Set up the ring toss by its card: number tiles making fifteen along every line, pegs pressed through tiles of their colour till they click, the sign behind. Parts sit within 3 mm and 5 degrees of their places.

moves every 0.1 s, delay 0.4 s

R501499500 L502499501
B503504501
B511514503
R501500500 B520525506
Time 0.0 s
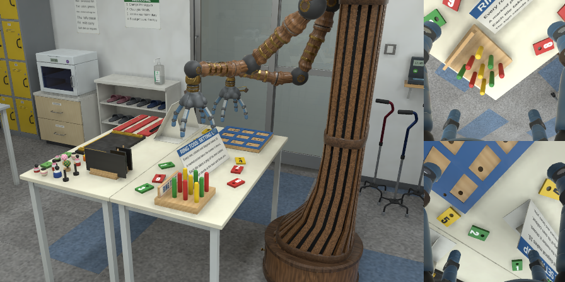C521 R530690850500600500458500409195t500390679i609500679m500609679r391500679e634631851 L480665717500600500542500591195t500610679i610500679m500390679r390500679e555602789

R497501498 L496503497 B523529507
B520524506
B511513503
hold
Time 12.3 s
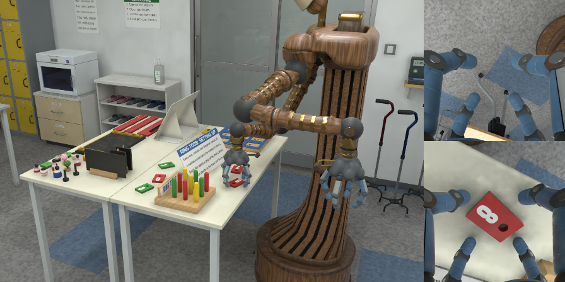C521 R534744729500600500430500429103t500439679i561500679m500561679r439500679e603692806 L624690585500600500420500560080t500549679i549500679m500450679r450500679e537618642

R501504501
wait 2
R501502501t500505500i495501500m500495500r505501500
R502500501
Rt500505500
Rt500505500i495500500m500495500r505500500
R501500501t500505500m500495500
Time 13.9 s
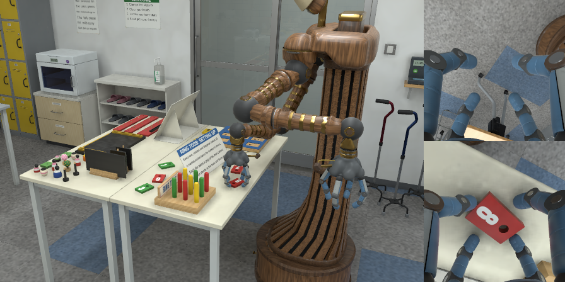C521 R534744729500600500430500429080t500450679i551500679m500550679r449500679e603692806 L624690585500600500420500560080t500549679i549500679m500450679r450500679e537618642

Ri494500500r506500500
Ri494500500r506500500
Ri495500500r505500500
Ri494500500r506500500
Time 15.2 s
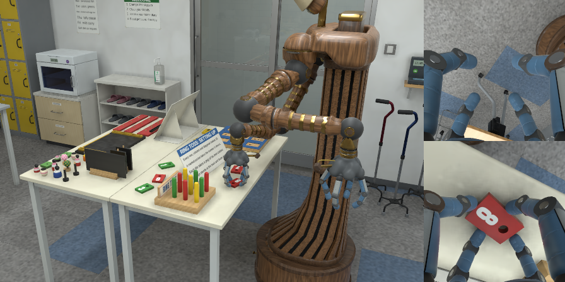C521 R534744729500600500430500429079t500452679i537500679m500551679r465500679e603692806 L624690585500600500420500560080t500549679i549500679m500450679r450500679e537618642

R484471524500505500500
R491483515501503500500
R495489511501503500500
R495489510
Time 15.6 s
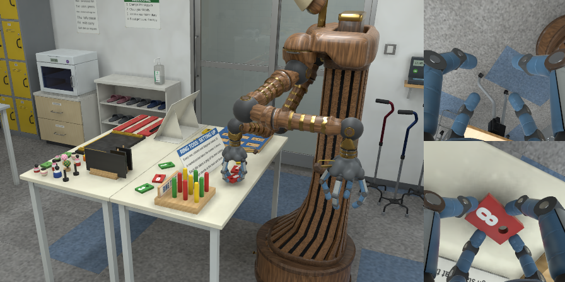C521 R529735736500600500427499432077t500453678i536500679m500549678r465500678e600692809 L624690585500600500420500560080t500549679i549500679m500450679r450500679e537618642

R495489510500502500500e487494509
R494488510500502500500e477491520
R494489511500502500500e472489527
R494490512500503500500e475489524
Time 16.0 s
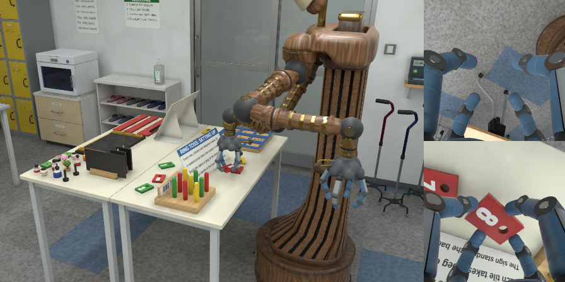C521 R525727743500600500423499436077t500453679i536500679m500549678r465500678e598691810 L624690585500600500420500560080t500549679i549500679m500450679r450500679e537618642

R494488513500503499500e477488522
R492483516500503499500e472484527
R490479521500504499500e470480531
R490478523499505499500e472479531
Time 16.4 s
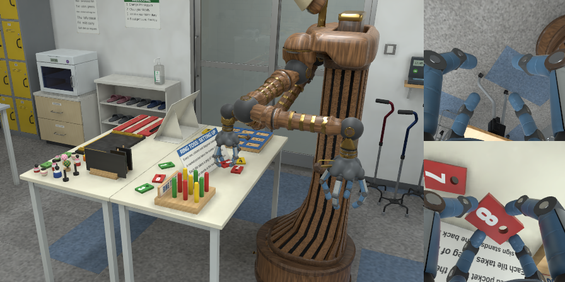C521 R522723747499600500421499439077t500453679i536500679m500549678r465500678e588687821 L624690585500600500420500560080t500549679i549500679m500450679r450500679e537618642

R489474525499506499500e471475533
R486465533500508499500e467468540
R485458540500509499500e466461546
R487456542499509499500e470459546
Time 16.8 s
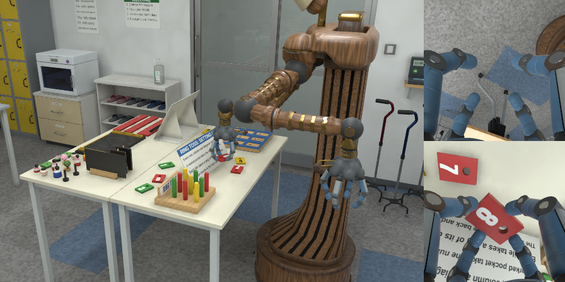C521 R518716755499600501418500443077t500453679i536500679m500549678r465500678e577680834 L624690585500600500420500560080t500549679i549500679m500450679r450500679e537618642

R490455541499510499500e475458544
R493454539500510499500e477453544
R495454538500509499500e478445546
R498455538500509499500e482440548
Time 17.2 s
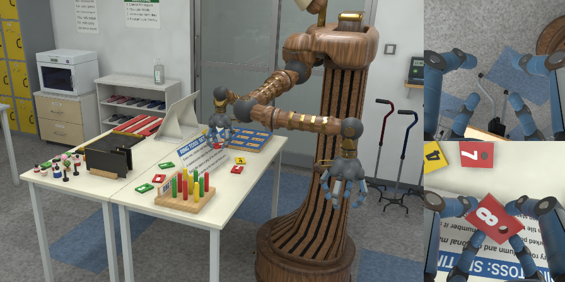C521 R511701770499600500411499454077t500453679i536500679m500549678r465500678e565666854 L624690585500600500420500560080t500549679i549500679m500450679r450500679e537618642

R501456538499510499500e488438547
R504457537499510498500e494438544
R507463536500510498500e500443541
R510476535500510499500e507453539
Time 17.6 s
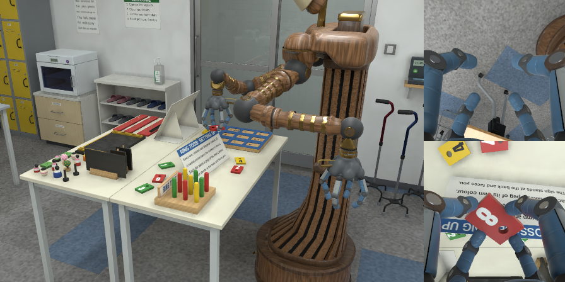C521 R508682787498600500406499467077t500453679i536500679m500549678r465500678e557644875 L624690585500600500420500560080t500549679i549500679m500450679r450500679e537618642

R513491534499509499500e513463538
R516503533499509499500e517470537
R518515533500510499500e520482534
R521525532500510499500e523500531
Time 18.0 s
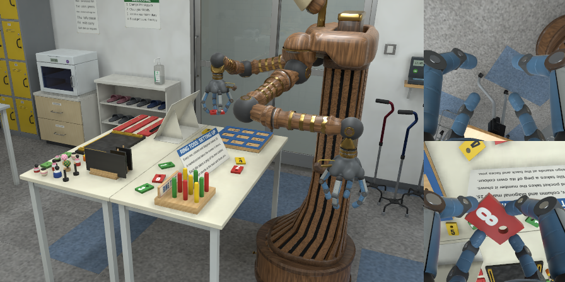C521 R510666803499600501402499482077t500453679i536500679m500549678r465500678e558620895 L624690585500600500420500560080t500549679i549500679m500450679r450500679e537618642

R524533531499509500500
R527539530500509500500
R530541530500510499500
R533541529500510499500e535526525
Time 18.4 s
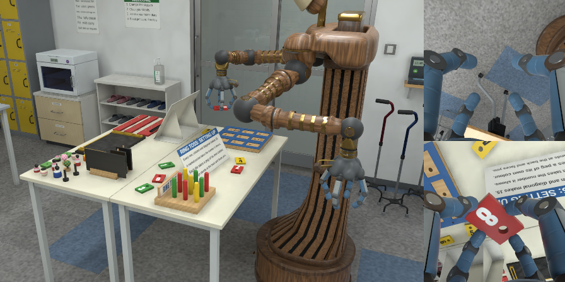C521 R517670817499600501400499497077t500453679i536500679m500549678r465500678e567613911 L624689585500600500420500560080t500549679i549500679m500450679r450500679e537618642

R535541528500509500500m501489497r511500496e537523524
R538542527500509500500e540524522
R541542526500510500500e544525521
R544541526500510500500e547524519
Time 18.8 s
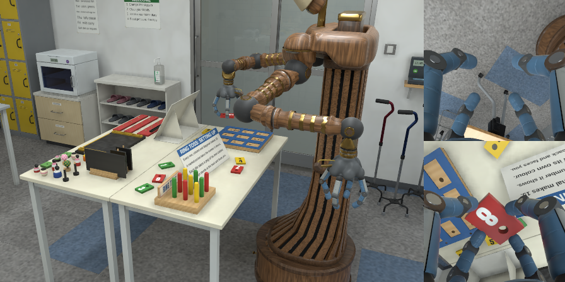C521 R529687831500600500401500512077t500453679i536500679m500549678r465500678e582625923 L624690585500600500420500560080t500549679i549500679m500450679r450500679e537618642

R545541525500509500500e549522517
R545541523500508499500e549520514
R540539519500508499500e548523509
R531534513500506500500e540524503
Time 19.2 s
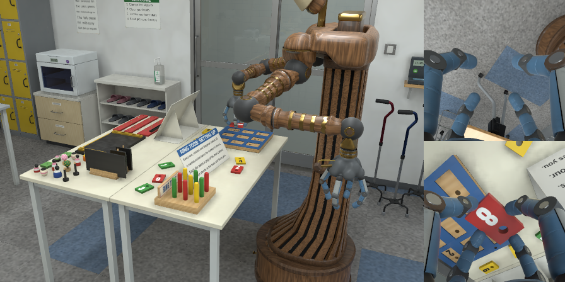C521 R546706842499600500404499527077t500453679i536500679m500549678r465500679e603636933 L624690585500600500420500560080t500549679i549500679m500450679r450500679e537618642

R521526508500503500500e526517499
R510516504
R503509502
R501504501
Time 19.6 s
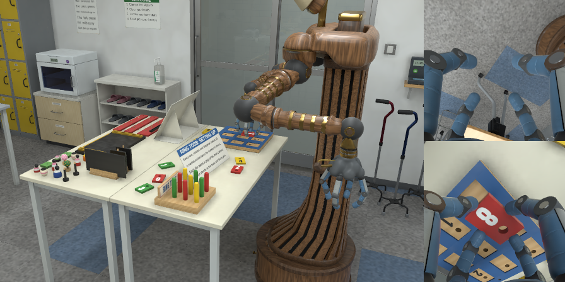C521 R564724851500600500408500538077t500453679i536500679m500549678r465500679e625646937 L624690585500600500420500560080t500549679i549500679m500450679r450500679e537618642

R501500501501501500500
hold
R502499500500500500500
R502502500
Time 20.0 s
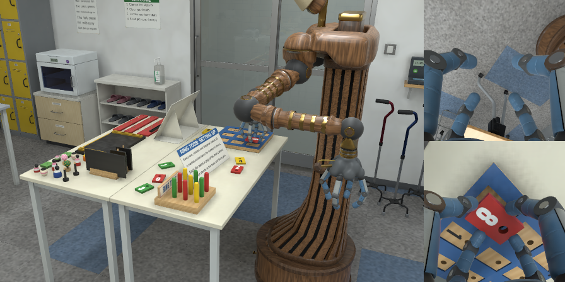C521 R568731853500600500408500540077t500453679i536500679m500549678r465500679e628648937 L624690585500600500420500560080t500549679i549500679m500450679r450500679e537618642

R502506500
R503509499500501500500
R503509499
R502508500
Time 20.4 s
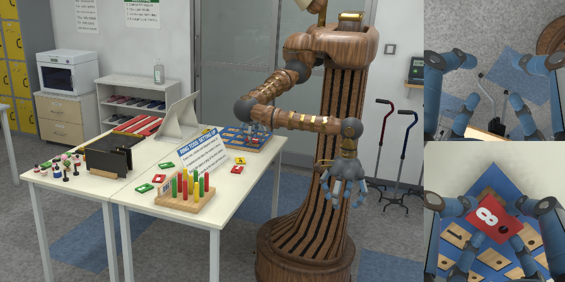C521 R568731853500600500408500540077t500453679i536500679m500549678r465500679e628649937 L624690585500600500420500560080t500549679i549500679m500450679r450500679e537618642

R501506500
R501504500
hold
hold
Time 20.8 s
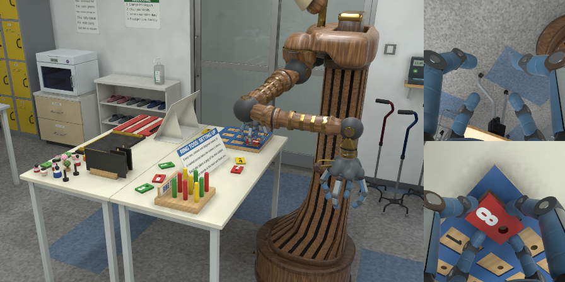C521 R569735852500600501409500541077t500453679i536500679m500549678r465500679e629651936 L624690585500600500420500560080t500549679i549500679m500450679r450500679e537618642

hold
hold
hold
R500500501
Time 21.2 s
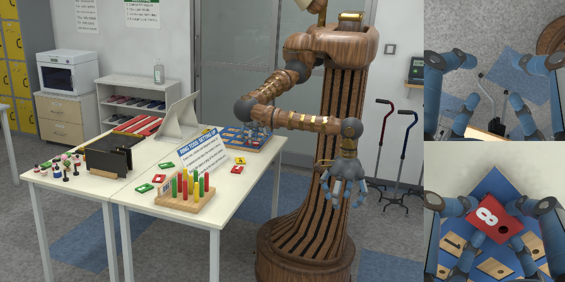C521 R569737852500600500409500541077t500453679i536500679m500549678r465500679e629651936 L624690585500600500420500560080t500549679i549500679m500450679r450500679e537618642

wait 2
R501500501t500507498i489500496m501491498r509500497
R501502501t500503499i495500498m500496499r504500498
Rt500499500i501500500m500501500r499500500
Rm500501500
R501500500t500498500i502500500m500501500r499500500
R501498500t500498500i503500500m500502500r498500500
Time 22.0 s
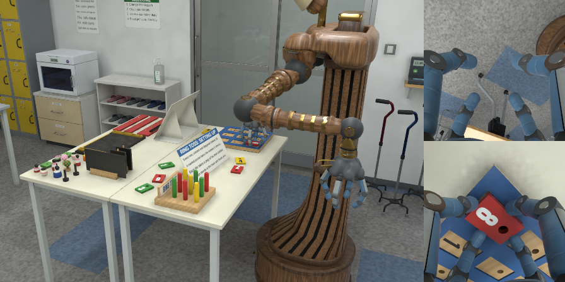C521 R568737852500600501409500541077t500453679i536500679m500550678r465500679e629651936 L624690585500600500420500560080t500549679i549500679m500450679r450500679e537618642

R501491500t500495500i506500500m500504500r495500500
R501485500500499500500t500491500i516500500m500510500r484500500
R499486495500498500500t500487500i521500500m500514500r477500500
R495491487500497500500t500491500m500510500e481499495
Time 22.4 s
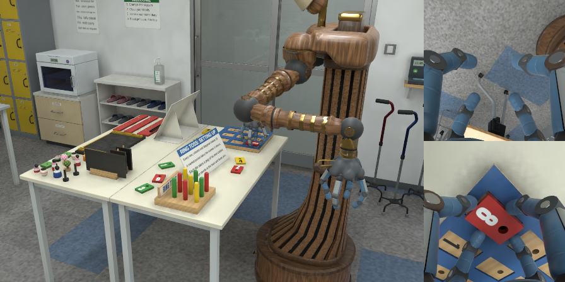C521 R568737852500600500409500541081t500451679i538500679m500552679r463500679e629651936 L624690585500600500420500560080t500549679i549500679m500450679r450500679e537618642

R489495474500494500500t500497500m500504500e467504487
R484498463500491500500t500501500m500499500e457509479
R480500453500488500500m500497500e449511471
R478500448500487500500m500497500e445510465
